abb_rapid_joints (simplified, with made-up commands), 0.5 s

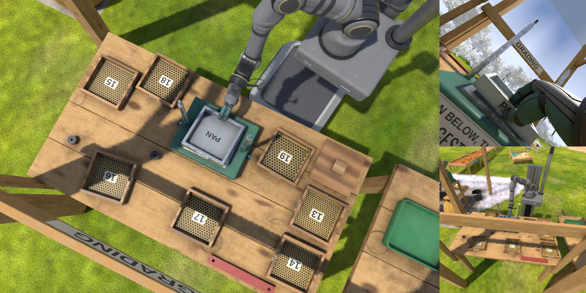R joints 56 57 12 116 -56 -71 1, 493 -174 90, 72 9 -69, 69 7 72, 8, tips 13 30 104, 17 51 105, 4 51 105. Torso joints 527. Base. Camera 740 -37 1276, -13 -7 -99, -58 82 1
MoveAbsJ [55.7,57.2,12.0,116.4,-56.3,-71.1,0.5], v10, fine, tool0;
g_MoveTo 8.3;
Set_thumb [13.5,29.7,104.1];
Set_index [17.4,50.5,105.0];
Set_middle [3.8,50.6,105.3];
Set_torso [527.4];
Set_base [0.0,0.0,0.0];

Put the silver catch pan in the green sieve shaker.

MoveAbsJ [52.9,50.1,10.8,119.3,-55.0,-59.8,4.2], v60, fine, tool0;
g_MoveTo 0.0;
Set_thumb [15.3,41.8,100.1];
Set_index [16.7,41.1,101.7];
Set_middle [4.0,44.3,102.3];
Set_base [0.1,-0.1,0.0];
